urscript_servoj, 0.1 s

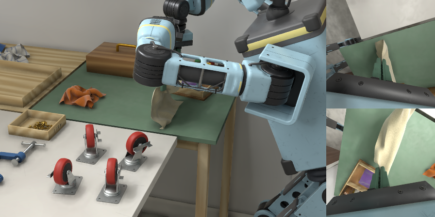R joints 139 27 -106 103 110 -81 120, 471 -96 1021, 0 0 -100, 75 66 -1, 2. L joints 125 26 -91 105 99 -91 -35, 456 74 1004, 0 0 -100, 91 -41 0, 2. Torso joints 420. Base. Camera -161 1634 1748, 33 -84 -44, -93 -37 1
servoj([2.4225, 0.4643, -1.8569, 1.7925, 1.9148, -1.4122, 2.0984]) # right
rq_move(250) # right
servoj([2.1749, 0.4478, -1.5897, 1.8310, 1.7232, -1.5871, -0.6052]) # left
rq_move(250) # left
set_torso([0.420])
set_base([0.000, 0.000, 0.0000])

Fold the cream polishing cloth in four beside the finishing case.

servoj([2.3814, 0.4367, -1.8668, 1.7167, 1.8872, -1.4020, 2.0535]) # right
rq_move(254) # right
servoj([2.1441, 0.4372, -1.6034, 1.7627, 1.6866, -1.5739, -0.6647]) # left
rq_move(255) # left
set_base([0.000, 0.000, -0.0003])
